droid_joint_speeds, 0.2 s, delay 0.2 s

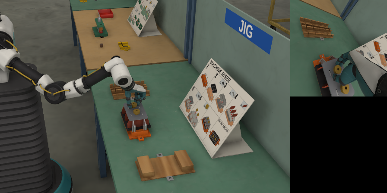R joints 54 31 70 50 -96 -41, 603 -408 98, -1 0 -100, 79 61 -1, 31, tips 15 24 124, 24 70 126, 6 70 125, -10 40 66, -21 39 59. Torso joints 305. Base. Camera 266 -1795 960, 24 83 -50, 96 -27 1

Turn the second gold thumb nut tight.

[0.52, -0.12, -0.89, -0.15, -0.24, -1.00, 0.68, 0.000, 0.000, 0.000, 0.000, 0.000, 0.000, 0.000, 0.000, 0.000, 0.000, 0.000, 0.000, 0.000, 0.000, 0.000, 0.000, 0.000, 0.000, 0.00]
